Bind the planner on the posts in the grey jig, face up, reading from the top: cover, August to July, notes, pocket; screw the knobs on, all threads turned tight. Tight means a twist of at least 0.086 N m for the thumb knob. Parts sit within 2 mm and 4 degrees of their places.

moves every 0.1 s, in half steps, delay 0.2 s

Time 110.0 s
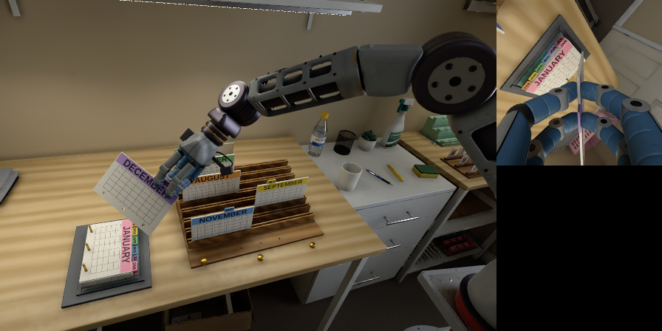C536 R459610371432563463476433429000t519494646i518506646m482507645r482494645e579529358

R445570458459542519500
R449576463459542515500
R456582473459542513500
R463580480459538513500
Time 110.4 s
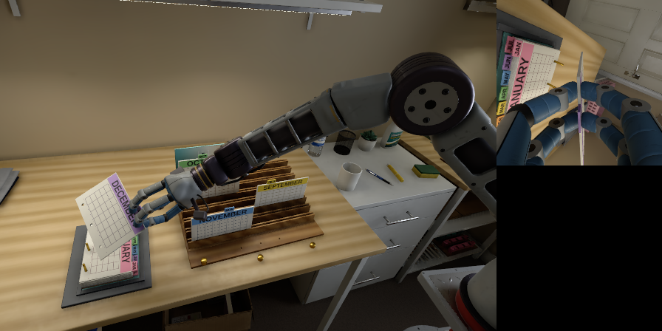C536 R445625360413539471471410467000t519495645i518507646m482507645r482494645e569539355

R478570493469530510500
R490552503480522507500
R498528502490512505500
hold
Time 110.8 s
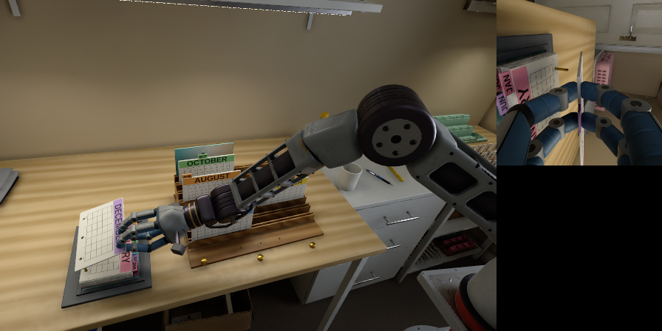C536 R440637359406529481473404490000t519495645i518507646m482507645r482494645e561550352

R502502500500502500500
hold
hold
R500508500
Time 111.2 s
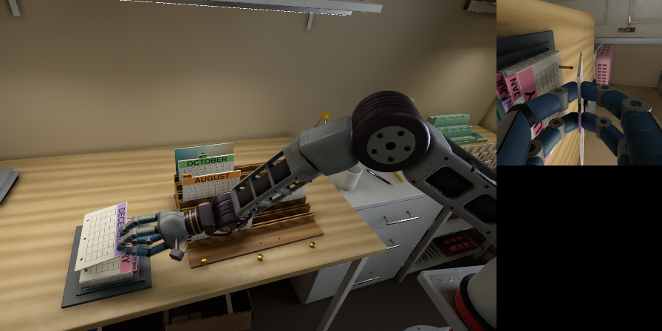C536 R440638359406528483473404492000t519495645i518507646m482507645r482494645e561551352

R500514500500498502500
R500516500
R500512502
R500512500
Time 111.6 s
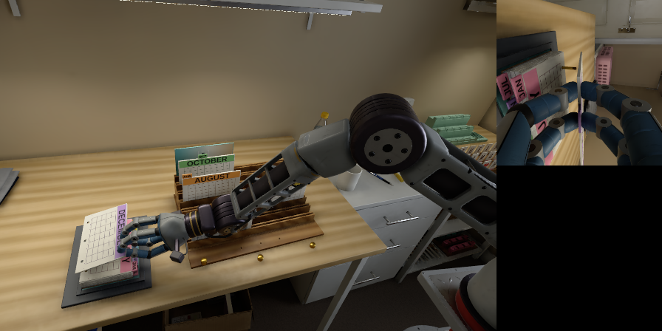C536 R440641359405527482474404492000t519495645i518507646m482507645r482494645e560553352

R500514500
R500514500
R500514500
R500514500
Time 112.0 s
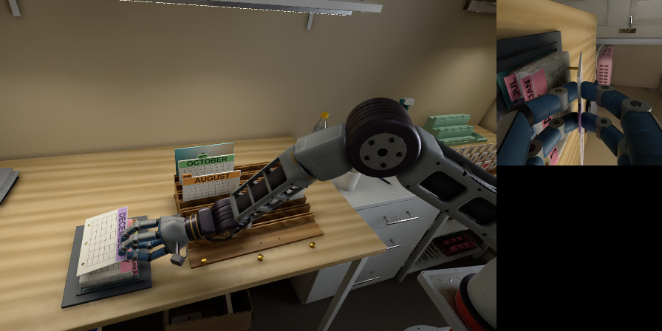C536 R440643359405527482474404492000t519495645i518507646m482507645r482494645e559555353

R500512500
R500506500
hold
hold
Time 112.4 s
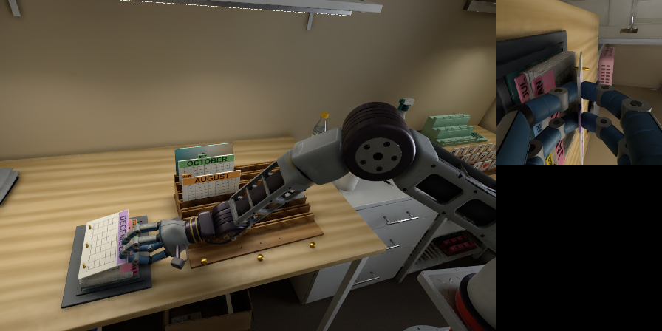C536 R440646359405527482474404492000t519495645i518507646m482507645r482494645e558557353

Rt500515492i500477488m500479489r500522488
Rt500499500i500499500m500499500r500501500
Ri500501500m500501500r500499500
hold
Rt500500499i500500499m500500499r500500499
Ri500500499m500500499
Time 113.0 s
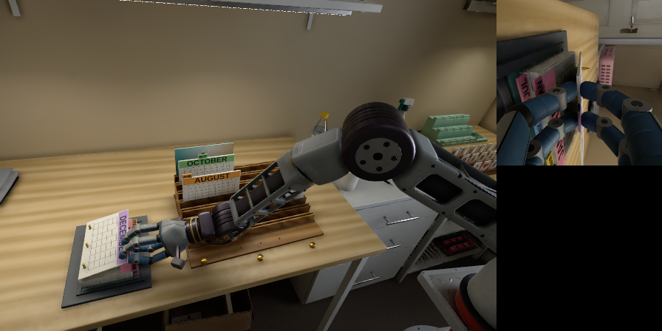C536 R440646359405527482474404492001t519492646i518509647m482509646r482492646e558557353

Rt500496499i500503499m500503499r500497499
Rt500496500i500504500m500504500r500497500
Rt500497500i500503500m500503500r500497500
Ri500501500m500500501r500499500
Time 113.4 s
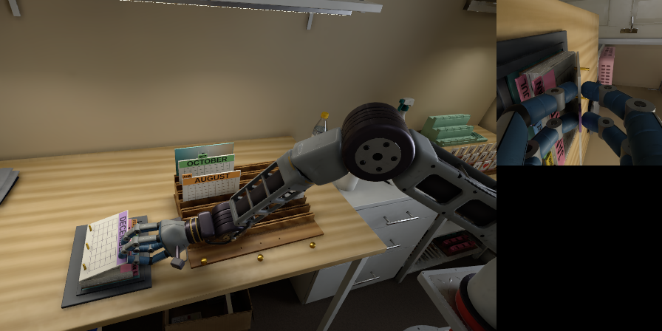C536 R440646359405527482474404492006t519489645i518511646m482511645r482490645e558557353

R510498501m500499500
R528496506t500501500
R544488503502498498500
R552478497507492491500
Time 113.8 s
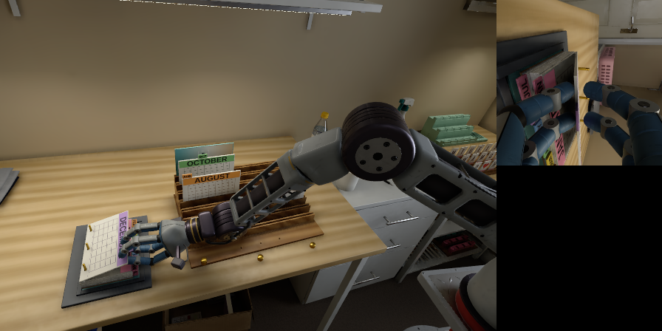C536 R441646359405527482474404492009t519488645i518512646m482512646r482488646e559555353

R557466484519482485500
R563458476531472478500t500498501i500501501m500501501r500499501
R567454478540464473500m500502501r500498501
R570456495544460475500t500498501
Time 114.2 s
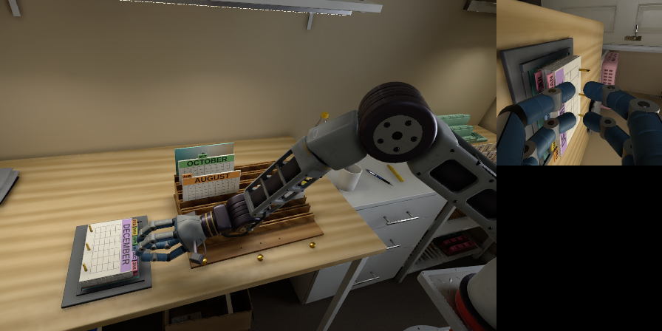C536 R453640357410536477468407480008t519489645i518512646m482511645r482488646e567541353

R571460513543458477500i500501500
R570466525543458477500t500499500
R566470534543456479500m500501500r500499500
R565476540543456479500
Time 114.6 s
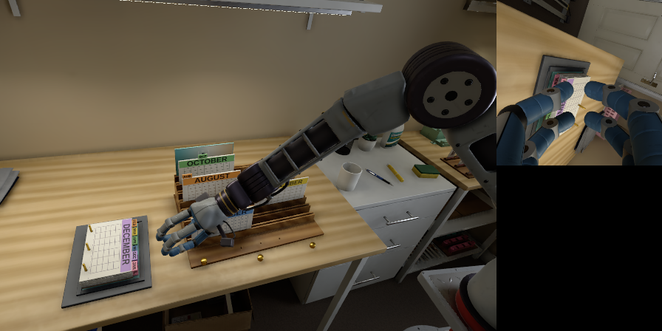C536 R471631358429562468465429439011t519487646i518514647m482513646r482487646e579526353

R561480544545458477500
R559480548546458475500
R557482548546458475500
R555480548544458475500
